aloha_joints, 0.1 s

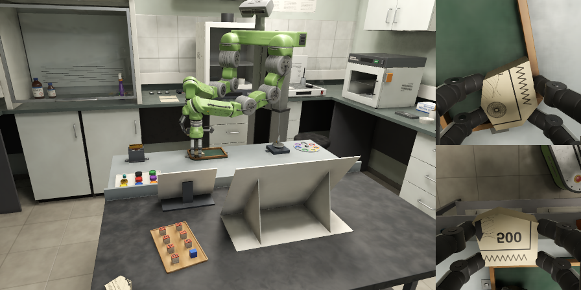R joints -20 -2 78 35 124 142 -9, 520 -43 100, 0 0 -100, -89 46 0, 55, tips 18 -37 146, 18 34 146, -18 34 146, -18 -31 146. L joints -10 18 43 41 133 130 11, 597 111 32, -1 1 -100, 66 75 0, 43, tips 18 29 146, 18 -30 147, -18 -27 147, -18 27 146. Torso joints 721. Base. Camera 1467 1231 637, -63 -69 -37, -75 67 2
[-0.171, 0.322, 0.758, 0.720, 2.314, 2.269, 0.192, 0.34, 0.018, 0.029, 0.146, 0.018, -0.030, 0.147, -0.018, -0.027, 0.147, -0.018, 0.027, 0.146, -0.342, -0.043, 1.353, 0.614, 2.166, 2.484, -0.155, 0.43, 0.018, -0.037, 0.146, 0.018, 0.034, 0.146, -0.018, 0.034, 0.146, -0.018, -0.031, 0.146, 0.721, 0.000, 0.000, 0.000]

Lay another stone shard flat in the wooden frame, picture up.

[-0.170, 0.326, 0.754, 0.717, 2.315, 2.268, 0.193, 0.36, 0.018, 0.031, 0.146, 0.018, -0.030, 0.147, -0.018, -0.027, 0.146, -0.018, 0.028, 0.146, -0.342, -0.041, 1.354, 0.612, 2.165, 2.485, -0.156, 0.32, 0.018, -0.023, 0.143, 0.018, 0.013, 0.142, -0.018, 0.015, 0.142, -0.018, -0.011, 0.141, 0.721, 0.000, 0.000, 0.000]
